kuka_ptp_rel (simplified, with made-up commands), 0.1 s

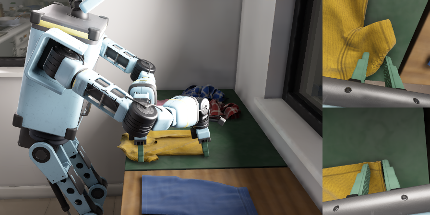R joints 76 28 -75 79 55 -76 50, 564 -172 816, 20 0 -98, 1 -100 0, 25. L joints 80 -18 -99 76 64 -76 98, 298 -210 818, 1 -13 -99, 1 -99 13, 29. Torso joints 475. Base. Camera 333 -1433 1533, 3 92 -38, 100 -4 0

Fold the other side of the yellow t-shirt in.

R: PTP_REL {A1 -0.12, A2 0.06, A3 0.22, A4 0.07, A5 0.19, A6 0.32, A7 -0.10}
R: GRIP(20.3)
L: PTP_REL {A1 -0.03, A2 0.48, A3 0.25, A4 0.46, A5 0.18, A6 0.16, A7 -0.13}
L: GRIP(19.6)
